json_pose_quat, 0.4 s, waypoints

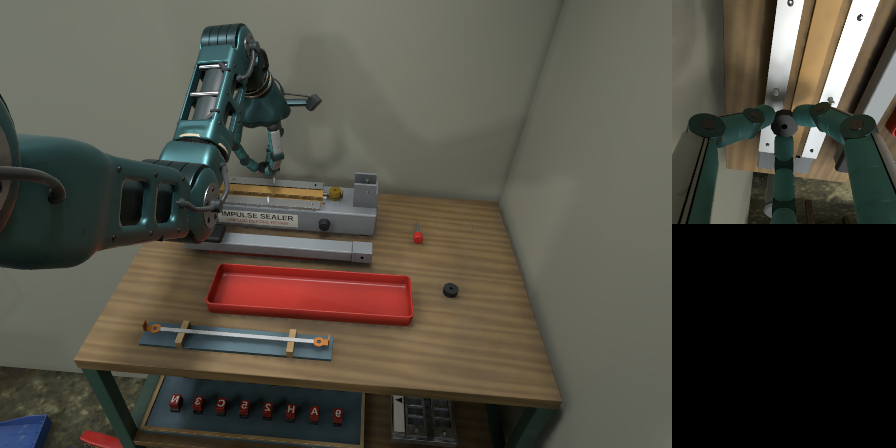R 656 -92 110, 0 0 -100, -91 41 0, 20, tips 0 -18 153, 15 9 152, -16 9 152. Base. Camera -88 -204 574, 78 -3 -63, 0 -100 4
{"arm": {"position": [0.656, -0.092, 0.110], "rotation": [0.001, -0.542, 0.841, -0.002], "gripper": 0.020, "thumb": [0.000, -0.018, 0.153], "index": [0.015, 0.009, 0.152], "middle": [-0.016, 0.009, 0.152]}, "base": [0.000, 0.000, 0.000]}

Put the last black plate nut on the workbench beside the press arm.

{"arm": {"position": [0.560, 0.033, 0.095], "rotation": [0.002, -0.568, 0.823, -0.001], "gripper": 0.005, "thumb": [0.000, -0.013, 0.150], "index": [0.008, 0.004, 0.148], "middle": [-0.010, 0.006, 0.149]}}
